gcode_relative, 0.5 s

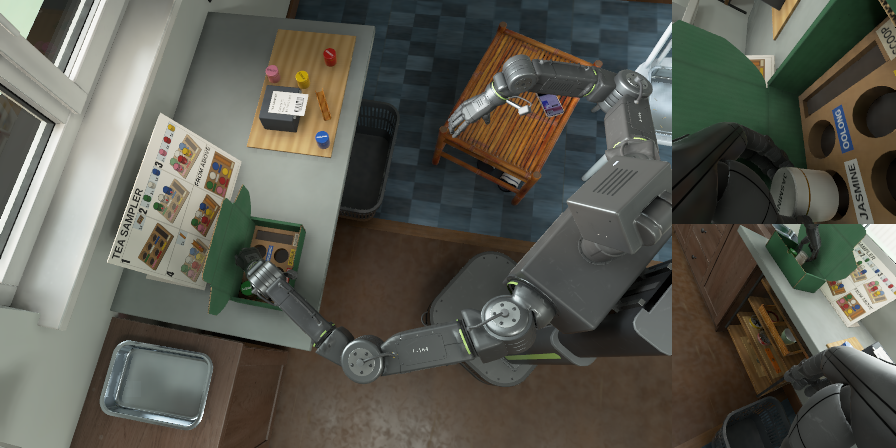R 453 -196 945, 0 0 -100, 45 89 0, 81, tips 13 -10 103, 18 89 104, 3 90 105, -11 90 102, -24 88 86. L 643 510 896, 17 39 -91, -91 41 1, 35, tips 13 -16 104, 20 -64 105, 6 -63 105, -8 -36 47, -18 -35 42. Base. Camera 206 441 2095, 27 -15 -95, -72 -69 -10

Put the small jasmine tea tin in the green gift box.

T2 G91 G1 X0.7 Y0.0 Z-17.4 A0.0 B0.0 C0.0 S20.6
